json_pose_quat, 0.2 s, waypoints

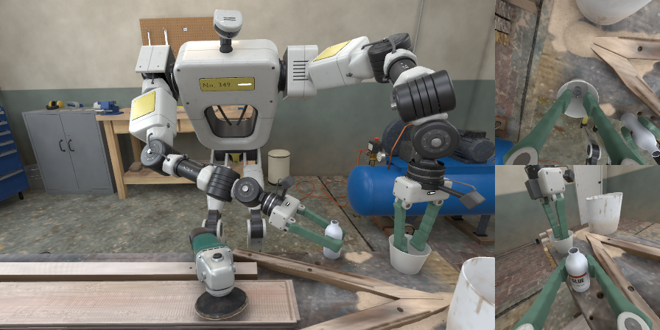R 673 294 58, 45 84 -29, 88 -47 0, 32. L 700 450 63, 0 0 -100, 19 -98 0, 26. Camera 1194 96 431, -94 -2 -33, -2 100 -2
{"right": {"position": [0.673, 0.294, 0.058], "rotation": [0.306, -0.689, -0.413, -0.511], "gripper": 0.032}, "left": {"position": [0.700, 0.450, 0.063], "rotation": [0.001, -0.996, -0.093, 0.001], "gripper": 0.026}}

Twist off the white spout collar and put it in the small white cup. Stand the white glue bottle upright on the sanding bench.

{"right": {"position": [0.673, 0.294, 0.052], "gripper": 0.020}, "left": {"position": [0.700, 0.450, 0.107]}}
